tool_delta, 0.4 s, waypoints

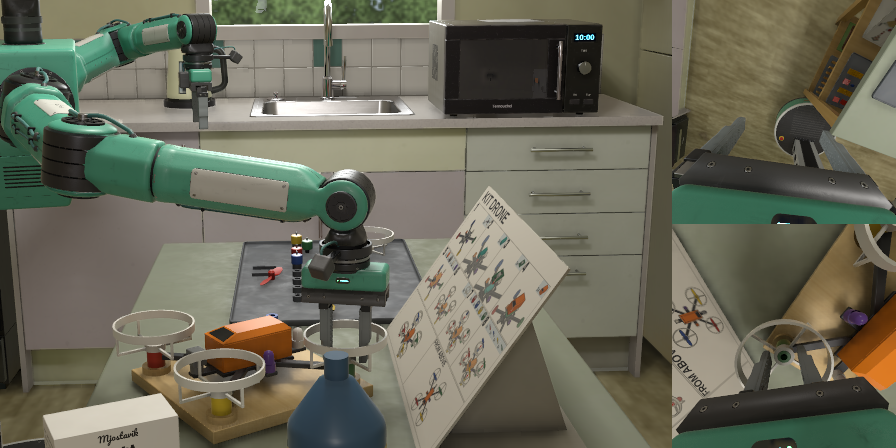R 10 486 1246, -1 100 0, -99 -1 17, 38. L -318 317 2281, 0 100 0, 25 0 -97, 110. Base. Camera 1341, 0 24 97, 100 1 0

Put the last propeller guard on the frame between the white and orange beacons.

R497500458500500499500 L500500500500500500500 B500500500
